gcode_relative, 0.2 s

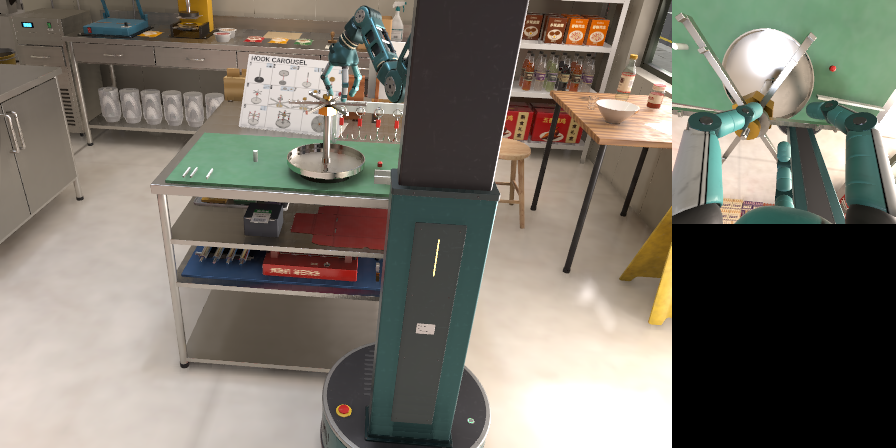R 453 265 1077, 0 0 -100, -33 -94 0, 60, tips 0 -38 152, 33 19 152, -33 19 152. Base. Camera -1245 185 1558, 87 4 -49, 7 -100 4

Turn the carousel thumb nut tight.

G91 G1 X-0.7 Y6.1 Z0.3 A0.0 B0.0 C0.0 S60.0
